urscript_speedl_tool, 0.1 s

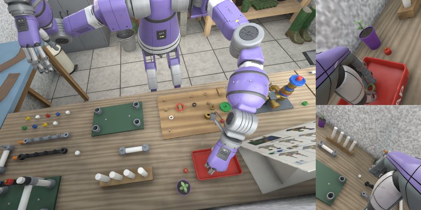R -424 346 442, 0 100 0, 14 0 -99, 96, tips 15 -12 123, 21 106 124, 4 106 125, -13 107 122. L 150 641 120, 0 100 0, 52 0 85, 13, tips 15 -32 124, 24 -59 126, 6 -60 126, -10 -41 59. Base. Camera 663, -8 85 52, 100 9 0

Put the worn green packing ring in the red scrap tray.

speedl(in_tool([0.000, 0.000, 0.000, 0.00, 0.00, 0.00]), a=5) # right
rq_move(0) # right
set_thumb([0.000, 0.000, 0.000]) # right
set_index([0.000, 0.000, 0.000]) # right
set_middle([0.000, 0.000, 0.000]) # right
set_ring([0.000, 0.000, 0.000]) # right
speedl(in_tool([-0.003, 0.002, 0.015, -0.02, 0.02, 0.01]), a=5) # left
rq_move(255) # left
set_thumb([0.000, 0.000, 0.000]) # left
set_index([0.000, 0.000, 0.000]) # left
set_middle([0.000, 0.000, 0.000]) # left
set_ring([0.000, 0.000, 0.000]) # left
set_base([0.000, 0.000, 0.00])
